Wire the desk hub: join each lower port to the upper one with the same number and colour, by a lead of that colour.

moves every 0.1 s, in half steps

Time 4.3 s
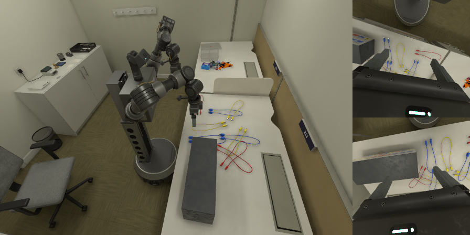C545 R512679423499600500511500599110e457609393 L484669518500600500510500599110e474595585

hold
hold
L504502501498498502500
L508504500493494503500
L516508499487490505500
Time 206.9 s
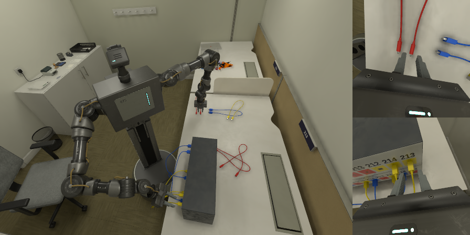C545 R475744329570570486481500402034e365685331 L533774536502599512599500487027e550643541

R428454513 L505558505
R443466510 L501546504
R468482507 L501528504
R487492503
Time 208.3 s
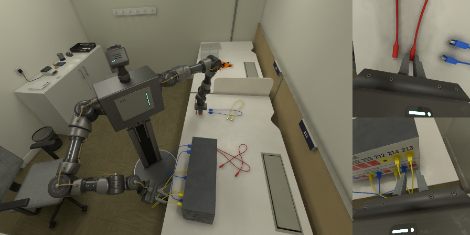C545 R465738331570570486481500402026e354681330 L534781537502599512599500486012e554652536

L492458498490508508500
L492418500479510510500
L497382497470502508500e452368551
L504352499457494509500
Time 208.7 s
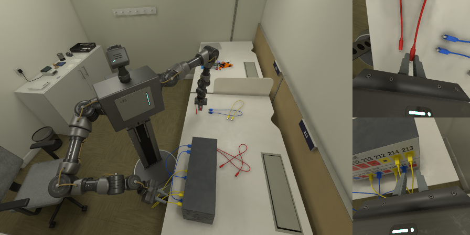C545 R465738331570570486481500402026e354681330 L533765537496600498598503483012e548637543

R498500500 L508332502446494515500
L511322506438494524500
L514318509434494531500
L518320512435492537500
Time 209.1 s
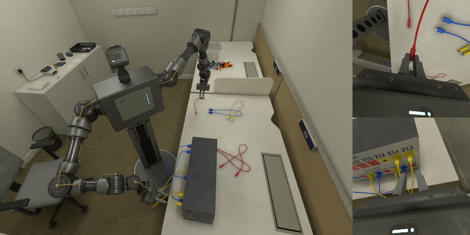C545 R465738331570570486481500402026e354681330 L534736538485592464598510484012e533608549

L523320515438490544500
L529324518443486547500
L533328519451482549500
L533336517457478546500
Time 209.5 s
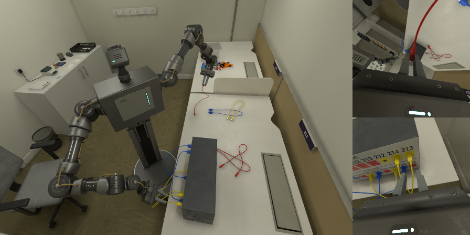C545 R465738331570570486481500402026e354681330 L541698541465562430592535486012e520602555

L534340515466474546500
L532348515472470543500
L532350513475468540500
L529354510476468538500
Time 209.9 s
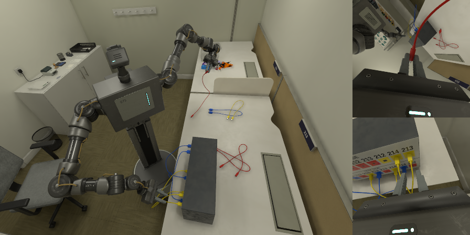C545 R465738331570570486481500402026e354681330 L547669544467539414582557495012e506605565

L525354505476472536500
L522356501474476535500
L520358492471480533500e454550535
L514360483465486529500e450580545
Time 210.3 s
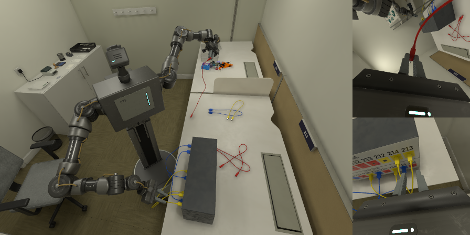C545 R465738331570570486481500402026e354681330 L551642543475518405569573495012e497610570

L506360473460490526500e458594542
L500362463455494519500e480614537
L497368448449498510500e511642527
L492382443449502499500e548658512
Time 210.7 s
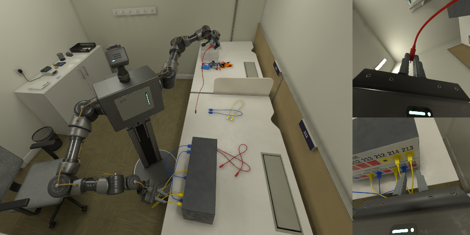C545 R465738331570570486481500402026e354681330 L550616535477487404562575475012e492630577

L490414453458506493500e571636493
L489440463471506490500e580612480
L491456467478506487500e589598466
L487460467478504487500e612606446
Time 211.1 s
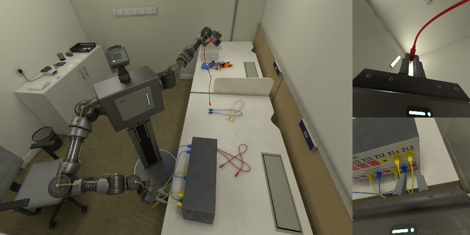C545 R465738331570570486481500402026e354681330 L549606529473471408565565461012e506654574

L487460465478506487500e622604426
L483458454479504481500e623590412
L480458441483504474500e606564414
L473454433484502470500e589546417
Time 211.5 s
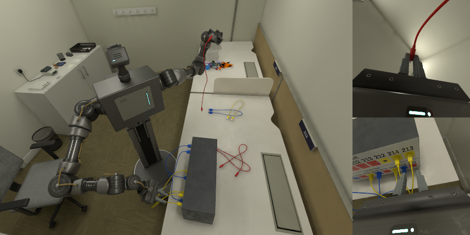C545 R465738331570570486481500402026e354681330 L546598520466464413571551451012e528671559

L466454419487500465500e573528427
L454456390493494454500e554506446
L444462361501488445500e539480469
L437470342508482442500e524458491
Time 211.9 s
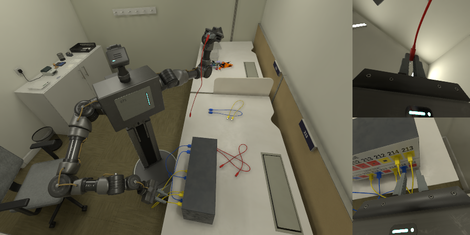C545 R465738331570570486481500402026e354681330 L536589496459474413585523453012e540672548

L437478335512478443500e528434494
L438484331516476446500e538412484
L442488330517476450500e550394466
L451490328517480459500e556380447
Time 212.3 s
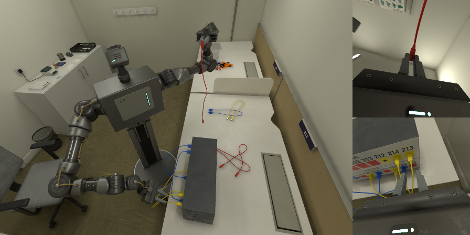C545 R465738331570570486481500402026e354681330 L525586464467496406594495468012e547657545

L457492325515488466500
L463494327516496475500
L466496333514504484500
L467494348514512493500
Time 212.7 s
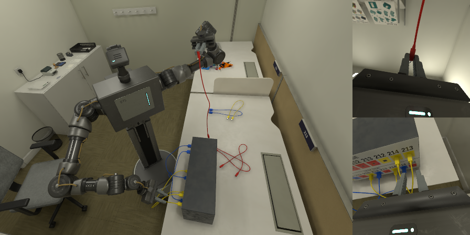C545 R465738331570570486481500402026e354681330 L517584432469510406593483467012e557633530

L471494377510516500500
L484496429
L497500475
L503500503500500500500
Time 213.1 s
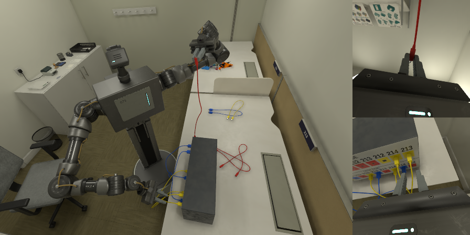C545 R465739330570570486481500402026e354681330 L514584419463513408591485461012e560624518

hold
hold
hold
hold
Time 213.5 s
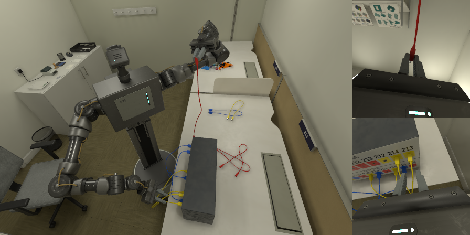C545 R465738331570570486481500402026e354681330 L514584420463514408591485461012e560624518

L498500498
R500500500
L500500500
hold
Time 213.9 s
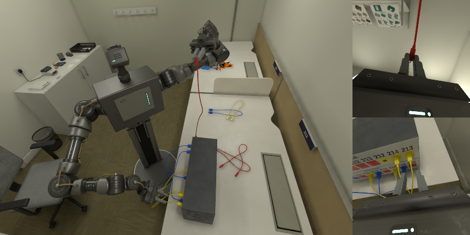C545 R465738331570570486481500402026e354681330 L514584420463514408591485461012e560624518

hold
hold
hold
R500498502 L464496476503512503500e503478476
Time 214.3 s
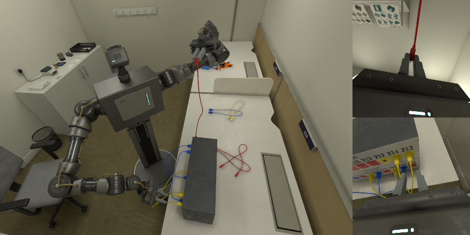C545 R465739331570570486481500402026e354681330 L514584419463514408591485461012e560624518

R500498502 L429492450507524506500e507460446
R500498502 L415494431509532506500e508452422
L432496426509534506500e509466418
L487494426507536504500
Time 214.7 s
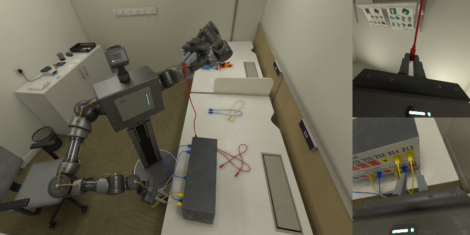C545 R465738331570570486481500402026e354681330 L500583407444517419581491442012e562617506

L542490429506538501500
L561480445504538501500
R502500500 L544470464504536499500
L515462485506532493500
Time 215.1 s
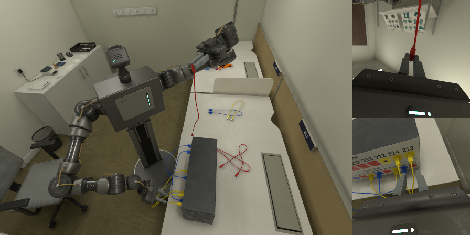C545 R465738331570570486481500402026e354681330 L510579397426520436564494423012e563614491

L494460499504530489500
L482454506503528484500
L482452508502524480500
R504496499500500498500 L479456510496520471500
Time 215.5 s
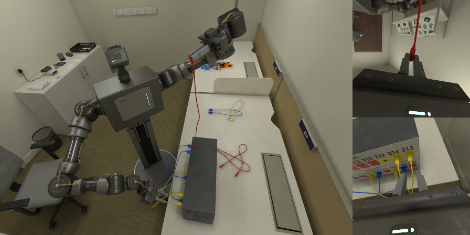C545 R465738331570570486481500402026e354681330 L507570398418530451548489413012e557602482

R509490498503498497500 L473470513486518460500
R518474494509494494500 L463512519470518447500
R526458491514490491500 L459558522458520436500
R533448489517486487500 L463604521453522431500e497496565
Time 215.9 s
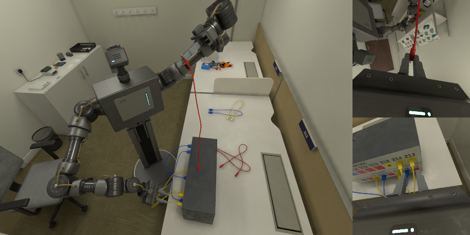C545 R468734330573567492484506401026e355679329 L500572400425547453531462413012e549589486

R537446487519484486500 L472626517451524430500
R538444486521482486500 L478640508453530431500
R536442485522482484500 L482644498455534431500
R532438484520482484500 L486646489458536430500e502508519
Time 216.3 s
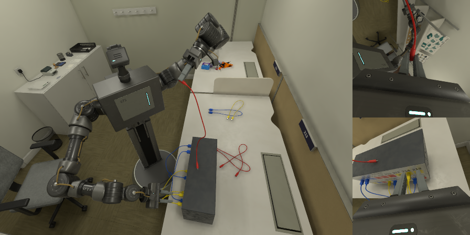C545 R476722327580559512498522402026e358676327 L496601402443563448485429431012e550591495

R528440485520482484500 L490644481460536430500e500504508
R528438485517482485500 L499638475464540429500e498496489
R525440487517482487500 L509628467466542429500e498492471
R525438487515482489500 L517624459468542428500
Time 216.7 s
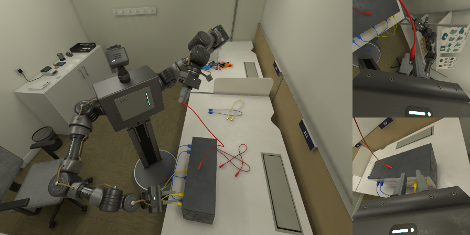C545 R480712325583550526511532406026e363672326 L495625398459572444442432455012e551591494

R521438486514482491500 L520620453470542428500
R519438486514482493500 L525610448472544429500
R517438485514484493500 L532600443475546427500e495494429
R517438487511484494500 L537592440477546428500e491496425
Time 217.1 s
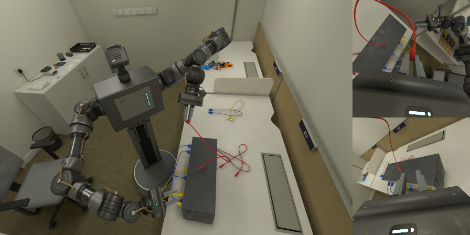C545 R485698321581541541525540412026e371665325 L501649386480577439405469493012e550590482

R517438487509484496500 L540588437479544426500
R517436487507484497500 L541578433483544427500
R517438489509484498500 L542568429485546425500
R517440489506486499500 L540558425487546426500
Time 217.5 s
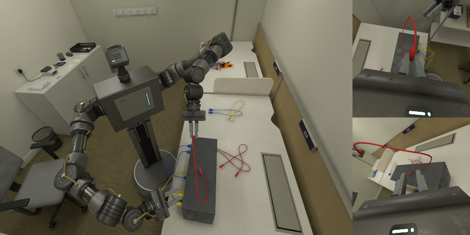C545 R488686319577536552535545418026e381656325 L509664374498575434405518524012e549591466

R516442491506486501500 L537552424488544424500e480514412
R517444495503486505500 L533542421489544424500e472510412
R518448500503484507500 L528534418494544423500
R522456505503486507500 L522528415496544422500
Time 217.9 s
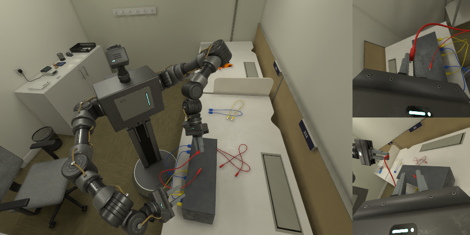C545 R491677318572537559540547422026e394643328 L514671361512570429431557544012e544593449

R526470512501488506500 L517528412498542424500
R532492523 L508530406498540422500
R538510533499496504500 L498530403500538424500
R537522537 L489528416499526436500
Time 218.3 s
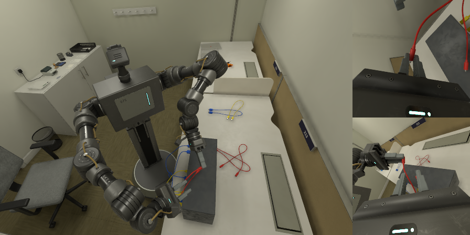C545 R498674323567539564543549424026e404639332 L516678342527558423487581557012e535598432

R534520534 L485526435497516454500e458540428
R522514523 L491516465497506475500e477534454
L497506487
hold
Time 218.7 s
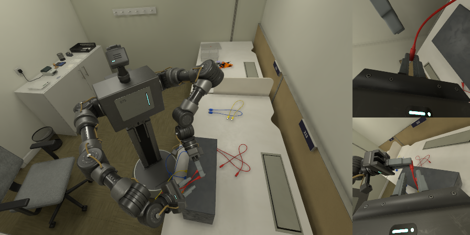C545 R501677326566539564543549424026e407641333 L515681335532552421503583556012e530604422

R500498502
hold
hold
hold
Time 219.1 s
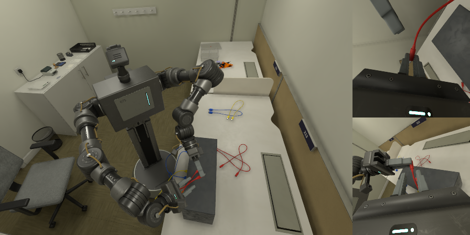C545 R501677326567539563543549424026e407641333 L514681335532553421503583556012e530604422

L500500502
hold
hold
hold
hold
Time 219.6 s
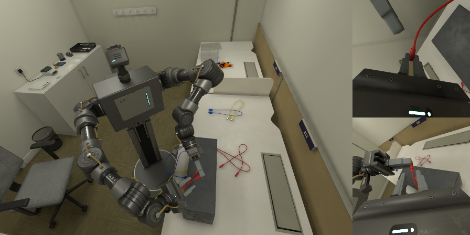C545 R501677326567539563543549424026e407641333 L514681335532552421502583556012e530604422

R514510513
R527518526
R537526538502498500500
R537524537
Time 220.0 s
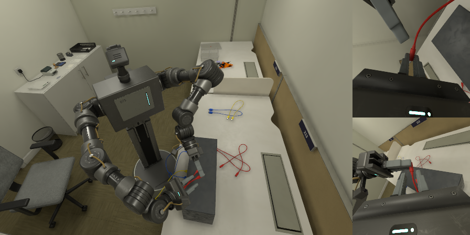C545 R505679330566539564543549425026e409643335 L514681335532553421502583556012e530604422

R534522534
R527516526
R517508516
hold
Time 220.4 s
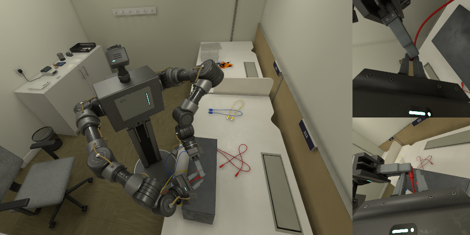C545 R511683335566539564544550425026e413646337 L514681335532553421502583556012e530604422

R500500500
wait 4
R500498502
hold
hold
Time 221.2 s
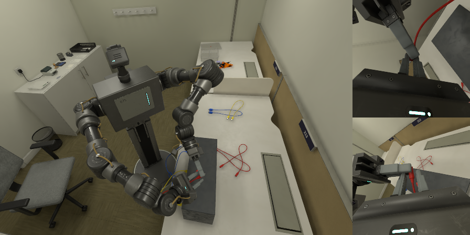C545 R511683336566539564544550425026e413646337 L514681335532553421502583556012e530604422

hold
R500500502500500500474
hold
hold
hold
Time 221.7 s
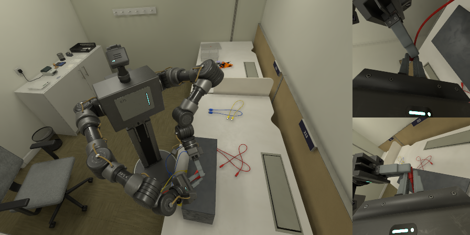C545 R511683336566539564543550425012e412646337 L514681335532553421502583556012e530604422

R500498502
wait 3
L500500500500500500516
hold
hold
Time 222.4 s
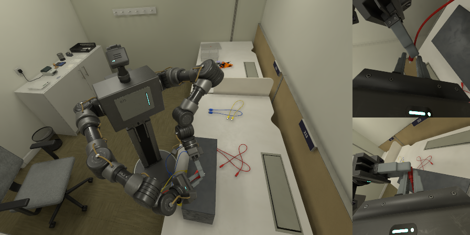C545 R511683336566539564544550425012e412646337 L514681335532553421502583556027e530604422

hold
L496492511
L487480530
L485476550505496507500
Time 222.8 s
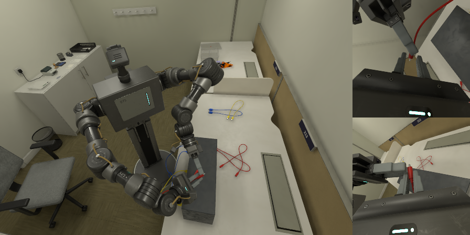C545 R511683336566539564544550425012e412646337 L513679339532553421502583556028e530602423

L489486563516488522500
L500510567527480536500
L515536566535472546500
L527556565538470551500
